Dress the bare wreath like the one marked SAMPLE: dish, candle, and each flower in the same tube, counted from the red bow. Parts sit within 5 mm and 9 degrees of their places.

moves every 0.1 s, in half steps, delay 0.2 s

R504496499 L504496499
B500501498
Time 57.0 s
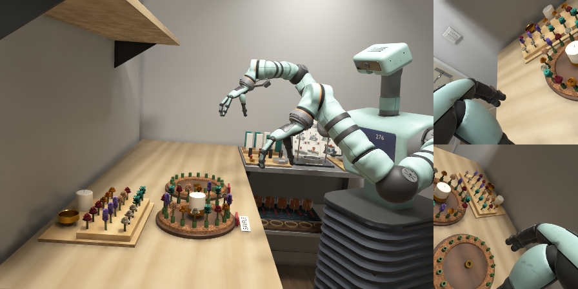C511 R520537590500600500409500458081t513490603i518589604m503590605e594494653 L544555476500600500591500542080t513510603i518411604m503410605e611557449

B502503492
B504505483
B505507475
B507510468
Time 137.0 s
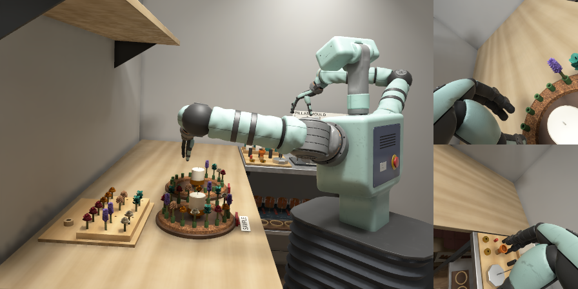C511 R602537656500600500429500570081t513490603i518589604m503590605e687494610 L475581582496600505529506405029t512482605i520440606m505440606e490531484

L428498421497486505500
L428498423499488506500
L430498424499488506500
L430498424496488507500
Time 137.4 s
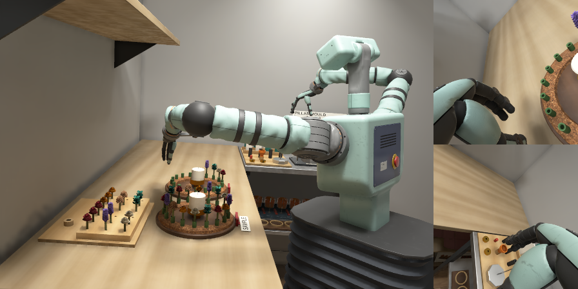C511 R602537656500600500429500570081t513490603i518589604m503590605e687493610 L458581564492600503538506408029t512482605i520440606m505440606e491529471

L430496424496488507500
L428496421497488505500
L430500422497488505500
L431508426498488508500
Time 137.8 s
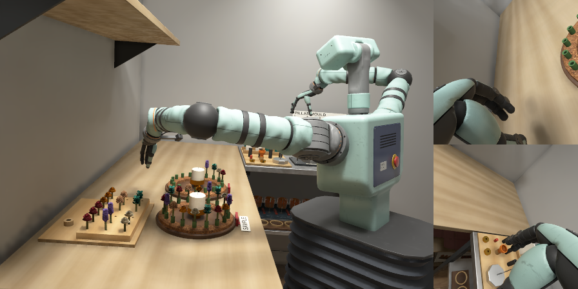C511 R602537656500600500429500570081t513490603i518589604m503590605e687493610 L442581547487599500546506411029t512482605i520440606m505440606e493529463

L438522434499488506500
L448534442497490505500e498512501
L468538463497494503500
L487534485500496502500
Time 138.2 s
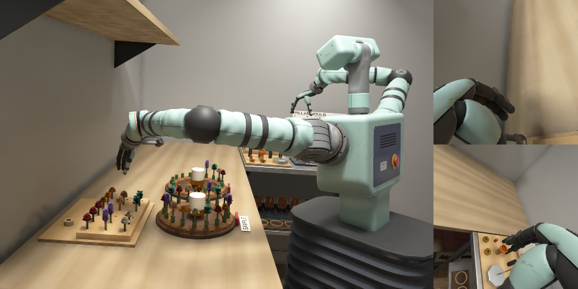C511 R602537656500600500429500570081t513490603i518589604m503590605e687493610 L426584531484599498553507416029t513482605i520440606m505440606e494531459

L499518496
hold
hold
hold
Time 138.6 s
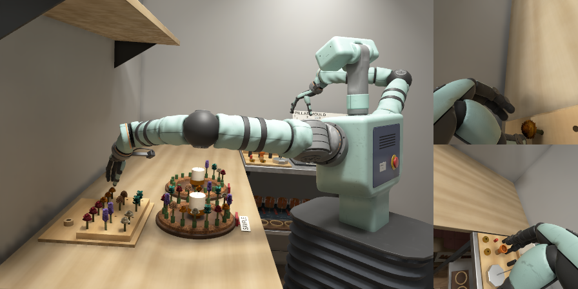C511 R602537656500600500429500570081t513490603i518589604m503590605e687494610 L421592526482598496556507417029t513482605i520440606m505440606e494533459

hold
hold
L502496500
L503496503
hold
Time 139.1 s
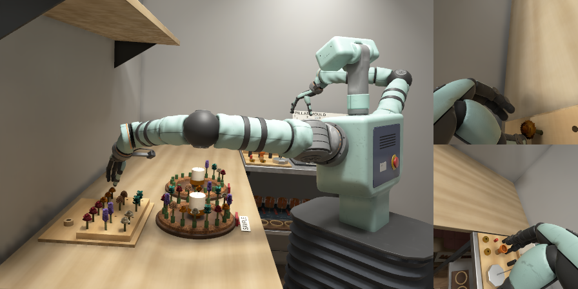C511 R602537656500600500429500570081t513490603i518589604m503590605e687494610 L422592526482598496556507417029t513482605i520440606m505440606e494533459

hold
hold
L502510499
L503526497
L501538496
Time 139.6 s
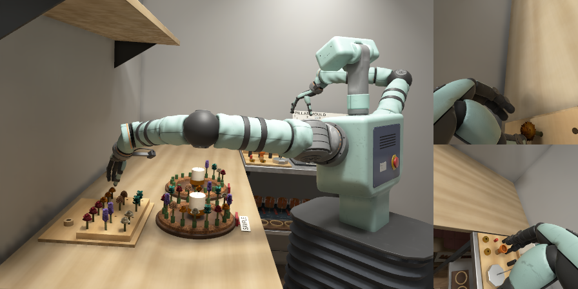C511 R602537656500600500429500570081t513490603i518589604m503590605e687494610 L422592527482598496556507417029t513482605i520440606m505440606e494533460

L501544496
L503536497
L504524499
L502510499
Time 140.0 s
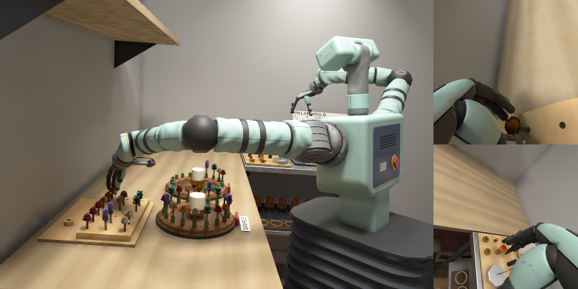C511 R602537656500600500429500570081t513490603i518589604m503590605e687494610 L422600526482598496556507417029t513482605i520440606m505440606e493537460

hold
hold
Lt500496500i500504500m500504500
Lt500494500i500506500m500506500
Li500506500m500506500
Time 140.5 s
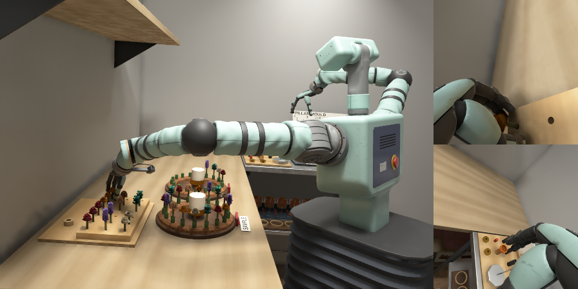C511 R602537656500600500429500570081t513490603i518589604m503590605e687494610 L422604526482598496556507417029t513482605i520440606m505440606e493539461

Lt500495500i500506500m500506500
Lt500496500i500506500m500506500
Lt500495500i500506500m500506500
Lt500495500
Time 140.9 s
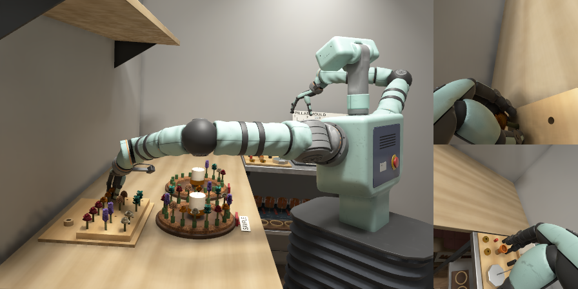C511 R602537656500600500429500570081t513490603i518589604m503590605e687494610 L422604526482598496556507417017t513476605i520446606m505446606e493539461

Lt500498499i500502499m500501499
L502494499t500497499i500503499m500503499
L502484499t500498500i500501500m500501500
L502468500t500498500i500501500m500501500
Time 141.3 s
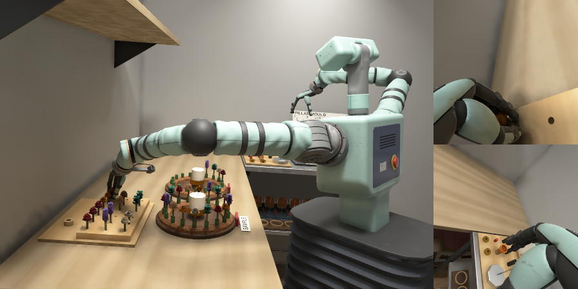C511 R602537656500600500429500570081t513490603i518589604m503590605e687494610 L422604526482598496556507417006t513471604i520452606m505452606e493539461

L502446500i500501500
L504428501t500498499m500501499
L509410504500502500500
L515404514t500499500
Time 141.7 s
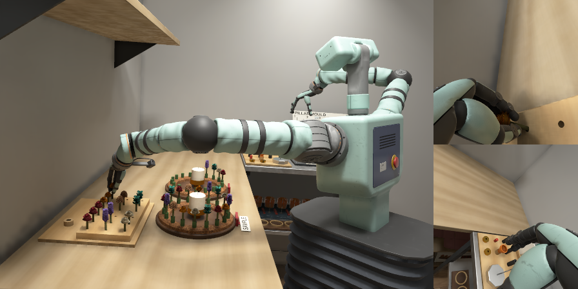C511 R602537656500600500429500570081t513490603i518589604m503590605e687494610 L422597526482598496556507418003t513469604i520454605m505453605e493536460

L529414532500504500500
L545434552500508500500e500472510
L558456565500512500500e496480518
L567478574500512500500e492490523
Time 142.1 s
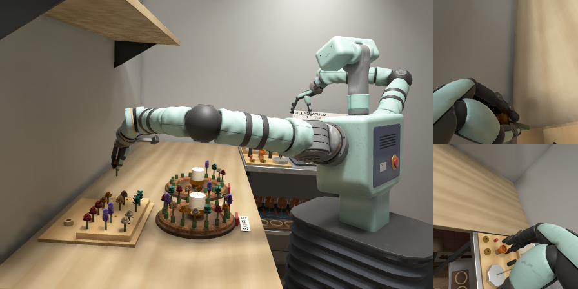C511 R602537656500600500429500570081t513490603i518589604m503590605e687494610 L425579530482598496554507416001t513468604i520454605m505454604e495529458

L568492578500512500500e489500530
L569494580500514500500e489500536
L569496580500514498500e490500541
L568496578500512498500
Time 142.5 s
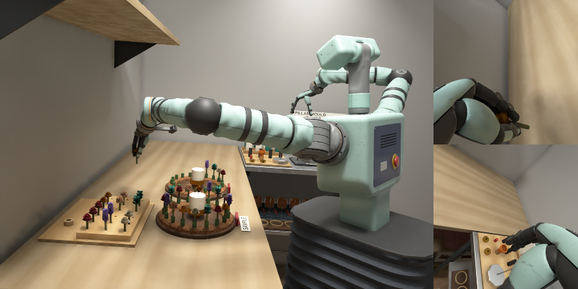C511 R602537656500600500429500570081t513490603i518589604m503590605e687493610 L439573546481598498547507412001t513468604i520454605m505454604e494526463

L570498576500512500500
L570496576502512500500
L568496578502514500500
L568498578500514500500
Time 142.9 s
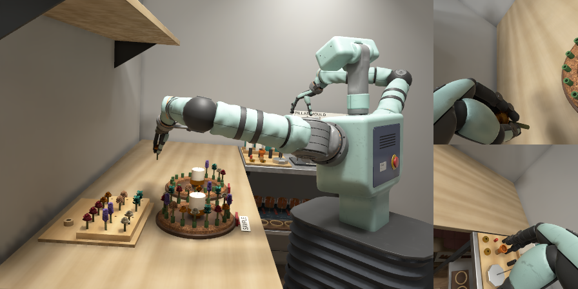C511 R602537656500600500429500570081t513490603i518589604m503590605e687493610 L454573564481598499538506408001t513468604i520454605m505454604e492526472

L570498578500512500500
L570496578502512499500e502502568
L568496578502514499500e507498574
L566500576500514500500
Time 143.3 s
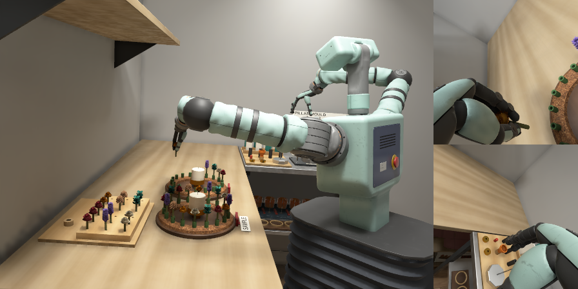C511 R602537656500600500429500570081t513490603i518589604m503590605e687493610 L469573582481598501529506405001t513468604i520454605m505454604e491527485

L565506573500512500500
L558514565502510500500
L541520545502508500500
L523522522
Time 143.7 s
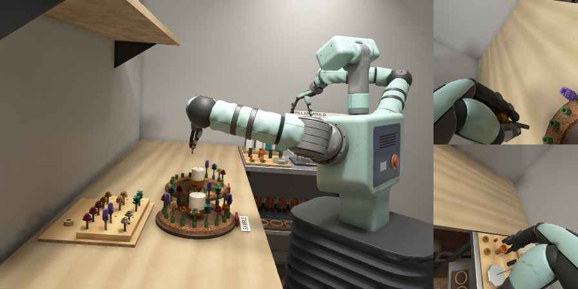C511 R602537656500600500429500570081t513490603i518589604m503590605e687493610 L484574599482598503519506402001t513468604i520454605m505454604e493527501

L509512506
hold
L501498496
hold
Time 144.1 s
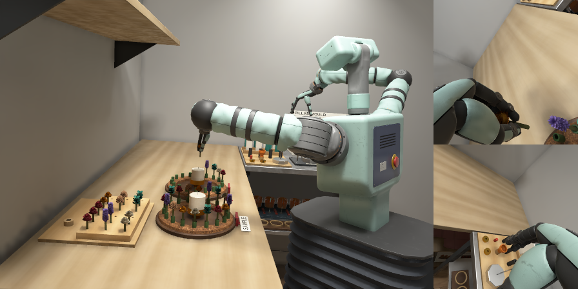C511 R602537656500600500429500570081t513490603i518589604m503590605e687493610 L490578607482598504516507402001t513467604i520454605m505454604e495530508

hold
hold
L499496494
hold
hold
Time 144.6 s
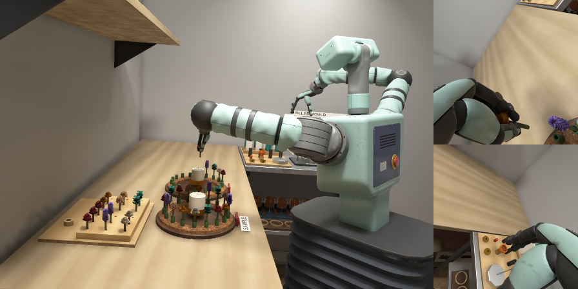C511 R602537656500600500429500570081t513490603i518589604m503590605e687493610 L490578607482598504516507402001t513467604i520454605m505454604e495531508

hold
hold
L501506496
L499514496
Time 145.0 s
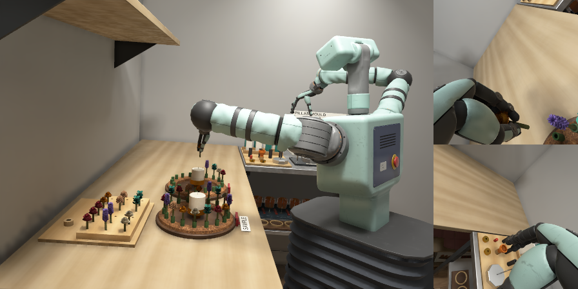C511 R602537656500600500429500570081t513490603i518589604m503590605e687493610 L489578606482598504516507402001t513467604i520454605m505454604e495530508

L499524496
L499534494
L501538494
L501540496
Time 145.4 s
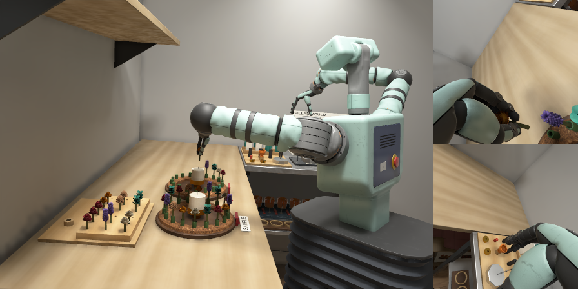C511 R602537656500600500429500570081t513490603i518589604m503590605e687493610 L489583606482598504516507402001t513467604i520454605m505454604e494532508

L500538498
L499532498
L496524499
L496520501
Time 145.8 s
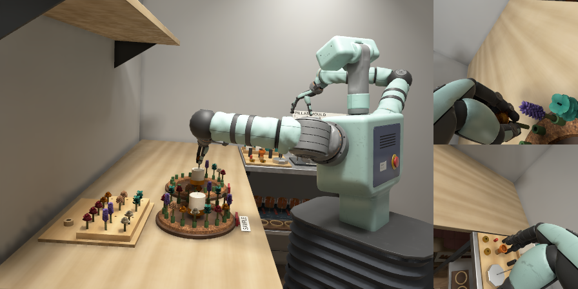C511 R602537656500600500429500570081t513490603i518589604m503590605e687493610 L489592606482598504516507402001t513468604i520454605m505454604e494538508

L500518500
L503514497
L503512497
L503512497
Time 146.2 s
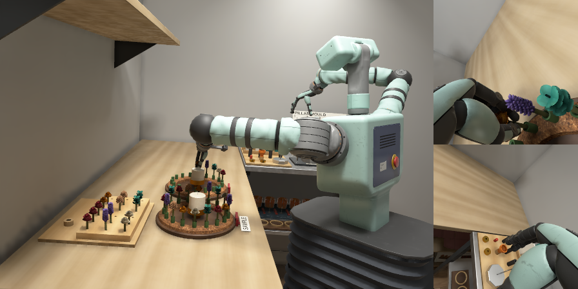C511 R602537656500600500429500570081t513490603i518589604m503590605e687493610 L489597606482598504516507402001t513468604i520454605m505454604e495541509

hold
L501500496
hold
hold
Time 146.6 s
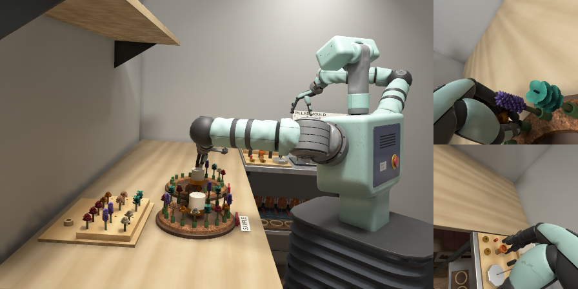C511 R602537656500600500429500570081t513490603i518589604m503590605e687493610 L489600606482598504516507402001t513468604i520454605m505454604e495543509

hold
L500494498t500503500i500497500m500497501
Lt500509500i500490500m500490501
L500494498t500513500i500487500m500487500
L500494498i500489500m500489500
